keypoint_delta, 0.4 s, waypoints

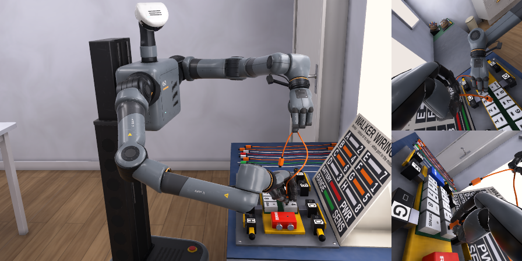R 253 556 1024, 46 88 15, 45 -38 81, 0, tips 13 42 121, 25 59 126, 6 54 125, -13 48 121. L 301 365 1100, 0 100 -1, 6 1 100, 0, tips 17 -40 108, 24 -50 109, 6 -45 64, -14 -42 56. Base. Camera 623, -1 30 95, 100 5 0

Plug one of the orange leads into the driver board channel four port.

R500506501500500497501500497t509531483i498472487m500486493r500500500 L500500500t502489493i499510492m500500500r500500500 B500500500
